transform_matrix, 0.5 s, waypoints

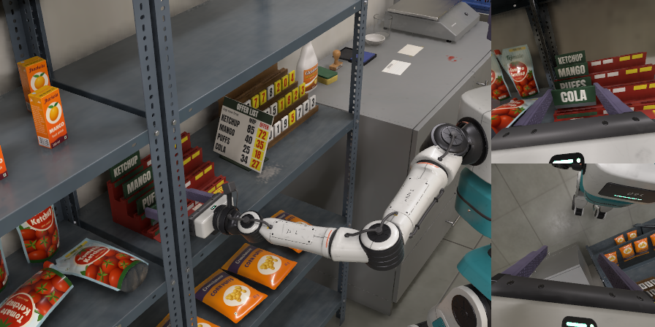R 334 -165 346, 0 0 -100, 0 100 0, 128. L 317 851 75, 80 59 -8, 59 -80 -3, 103. Base. Camera -1036 1142 1040, 79 -30 -53, -37 -93 -3
right matrix: -1.000 0.000 0.000 0.334 0.000 1.000 0.001 -0.165 0.000 0.001 -1.000 0.346; gripper: 0.128
left matrix: 0.085 0.593 0.801 0.317 0.025 -0.805 0.593 0.851 0.996 -0.031 -0.083 0.075; gripper: 0.103
base: 0.000 0.000 0.000

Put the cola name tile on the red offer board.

right matrix: -1.000 0.000 0.000 0.334 0.000 1.000 0.000 -0.166 0.000 0.000 -1.000 0.346
left matrix: 0.086 0.594 0.800 0.314 0.024 -0.804 0.595 0.854 0.996 -0.031 -0.084 0.073; gripper: 0.090
base: 0.001 0.000 0.000
